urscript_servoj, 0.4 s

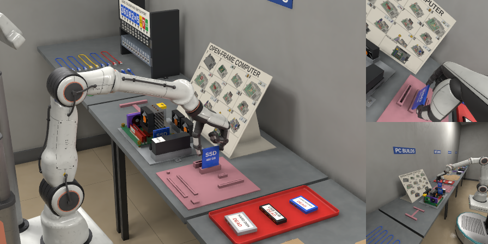R joints 1 2 108 -17 38 1, 647 -4 902, 0 0 -100, 99 -13 0, 44, tips 21 21 177, 21 110 178, 9 62 106, -14 57 94, -30 56 85. Torso joints 324. Base. Camera -474 -1521 1888, 50 76 -42, 84 -55 0
servoj([0.0191, 0.0341, 1.8860, -0.2886, 0.6688, 0.0115])
rq_move(173)
set_thumb([0.021, 0.021, 0.177])
set_index([0.021, 0.110, 0.178])
set_middle([0.009, 0.062, 0.106])
set_ring([-0.014, 0.057, 0.094])
set_little([-0.030, 0.056, 0.085])
set_torso([0.324])
set_base([0.000, 0.000, 0.0000])

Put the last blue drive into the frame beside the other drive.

rq_move(207)
set_thumb([0.022, 0.040, 0.175])
set_index([0.023, 0.092, 0.175])
set_middle([0.009, 0.062, 0.098])
set_ring([-0.014, 0.057, 0.088])
set_little([-0.029, 0.057, 0.079])
